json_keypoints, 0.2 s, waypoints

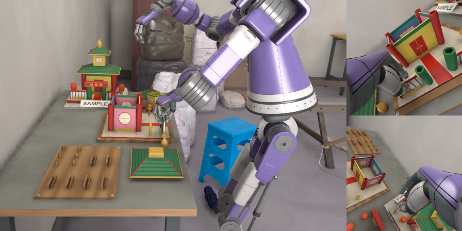R 476 -324 1109, 1 0 -100, 77 64 1, 20, tips 15 30 125, 24 65 125, 6 64 125, -10 40 66. L 343 -8 846, 6 0 -100, -98 -17 -6, 0, tips 14 -38 123, 23 -54 125, 6 -54 125, -10 -43 56. Base. Camera 205 1343 1346, 7 -94 -33, -99 -9 5
{"right": {"points": [475.0, -324.4, 1228.8, 460.4, -336.8, 1108.7, 490.9, -311.5, 1108.9], "thumb": [14.8, 29.6, 124.7], "index": [23.6, 64.6, 125.0], "middle": [6.0, 64.0, 125.1], "ring": [-9.9, 39.9, 65.7]}, "left": {"points": [335.2, -8.4, 965.6, 332.9, -10.2, 845.2, 352.9, -6.7, 846.5], "thumb": [14.1, -38.3, 123.4], "index": [23.1, -53.7, 125.2], "middle": [5.6, -53.8, 124.9], "ring": [-9.9, -43.0, 55.6]}, "base": [0.0, 0.0, 0.000]}

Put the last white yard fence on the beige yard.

{"right": {"points": [475.0, -324.5, 1228.8, 460.2, -337.0, 1108.7, 491.1, -311.4, 1108.9], "thumb": [14.8, 29.4, 124.7], "ring": [-9.9, 39.8, 65.4]}, "left": {"points": [335.3, -7.9, 955.1, 333.2, -9.8, 834.7, 352.8, -6.3, 836.0], "thumb": [15.4, -49.8, 119.5], "index": [21.9, -47.7, 123.0], "middle": [5.8, -48.7, 122.4]}}
